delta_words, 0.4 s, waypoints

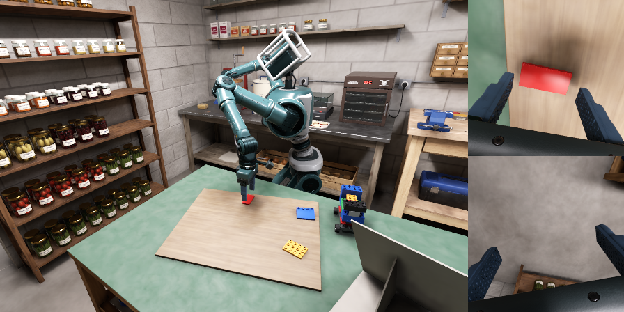R -55 379 1633, 0 100 0, -13 0 -99, 110. L 33 549 842, -1 100 2, -43 1 -90, 73. Base. Camera 597, -2 41 91, 100 5 0

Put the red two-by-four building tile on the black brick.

R right 0 L down 25 tipaway 0 close 21 B500500500
